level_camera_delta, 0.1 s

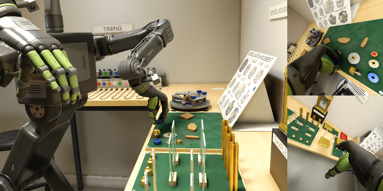R -178 90 470, 0 100 0, 93 0 -36, 96, tips 15 -12 123, 21 106 124, 4 106 125, -13 107 122, -28 104 102. L 38 298 933, 0 100 0, -75 0 -66, 17, tips 15 -31 124, 24 -62 126, 7 -63 125, -10 -42 57, -22 -42 51. Base. Camera 344, -1 21 98, 100 5 0

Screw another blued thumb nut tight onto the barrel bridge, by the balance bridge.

R500500501 L512485540499491499485t501490497i499506498m500504499r500500500l500500500 B500500500
